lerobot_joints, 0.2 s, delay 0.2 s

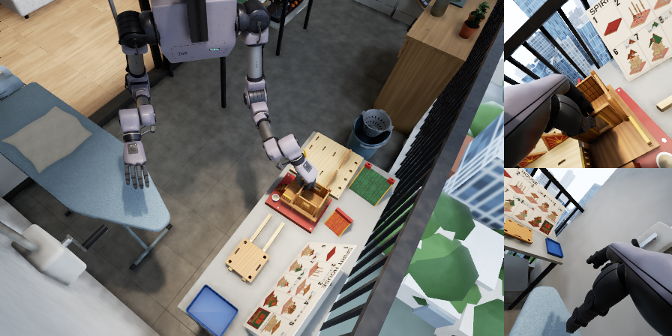R joints -20 8 135 0 -55 0, 418 -301 260, 39 -10 -91, 92 9 39, 96, tips 15 -12 123, 26 105 124, 5 106 125, -16 106 122, -40 102 103. L joints 11 0 86 -27 -65 44, 547 340 139, 7 4 -100, -77 -63 -7, 1, tips 14 -38 124, 21 -54 126, 5 -54 125, -12 -43 56, -28 -40 51. Torso joints 619. Base. Camera 1121 -120 1381, -49 18 -85, 26 97 6
{"right_j1.pos": -20.1, "right_j2.pos": 8.0, "right_j3.pos": 135.0, "right_j4.pos": -0.2, "right_j5.pos": -54.8, "right_j6.pos": 0.5, "right_grip.pos": 100, "right_thumb_x.pos": 15.0, "right_thumb_y.pos": -12.1, "right_thumb_z.pos": 123.1, "right_index_x.pos": 25.9, "right_index_y.pos": 105.5, "right_index_z.pos": 124.4, "right_middle_x.pos": 5.0, "right_middle_y.pos": 106.4, "right_middle_z.pos": 125.3, "right_ring_x.pos": -16.1, "right_ring_y.pos": 106.2, "right_ring_z.pos": 121.7, "right_little_x.pos": -39.7, "right_little_y.pos": 102.1, "right_little_z.pos": 103.2, "left_j1.pos": 11.3, "left_j2.pos": -0.1, "left_j3.pos": 85.7, "left_j4.pos": -26.7, "left_j5.pos": -64.9, "left_j6.pos": 43.7, "left_grip.pos": 1, "left_thumb_x.pos": 14.5, "left_thumb_y.pos": -38.3, "left_thumb_z.pos": 124.1, "left_index_x.pos": 21.0, "left_index_y.pos": -54.0, "left_index_z.pos": 125.7, "left_middle_x.pos": 5.0, "left_middle_y.pos": -54.2, "left_middle_z.pos": 125.2, "left_ring_x.pos": -11.7, "left_ring_y.pos": -42.5, "left_ring_z.pos": 55.7, "left_little_x.pos": -27.8, "left_little_y.pos": -40.4, "left_little_z.pos": 50.8, "t1.pos": 618.9, "forward.pos": 0.0, "left.pos": 0.0, "turn_left.pos": 0.0}

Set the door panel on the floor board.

{"right_j1.pos": -20.1, "right_j2.pos": 8.1, "right_j3.pos": 135.0, "right_j4.pos": -0.2, "right_j5.pos": -54.9, "right_j6.pos": 0.5, "right_grip.pos": 100, "right_thumb_x.pos": 15.0, "right_thumb_y.pos": -12.0, "right_thumb_z.pos": 123.1, "right_index_x.pos": 25.9, "right_index_y.pos": 105.4, "right_index_z.pos": 124.4, "right_middle_x.pos": 5.0, "right_middle_y.pos": 106.3, "right_middle_z.pos": 125.3, "right_ring_x.pos": -16.1, "right_ring_y.pos": 106.2, "right_ring_z.pos": 121.8, "right_little_x.pos": -39.7, "right_little_y.pos": 102.0, "right_little_z.pos": 103.2, "left_j1.pos": 11.3, "left_j2.pos": -0.1, "left_j3.pos": 85.6, "left_j4.pos": -26.7, "left_j5.pos": -64.8, "left_j6.pos": 43.8, "left_grip.pos": 6, "left_thumb_x.pos": 14.4, "left_thumb_y.pos": -34.5, "left_thumb_z.pos": 123.7, "left_index_x.pos": 21.7, "left_index_y.pos": -58.6, "left_index_z.pos": 126.0, "left_middle_x.pos": 5.0, "left_middle_y.pos": -58.5, "left_middle_z.pos": 125.4, "left_ring_x.pos": -11.6, "left_ring_y.pos": -42.6, "left_ring_z.pos": 55.6, "left_little_x.pos": -27.4, "left_little_y.pos": -39.7, "left_little_z.pos": 51.3, "t1.pos": 618.9, "forward.pos": 0.0, "left.pos": -0.1, "turn_left.pos": 0.0}
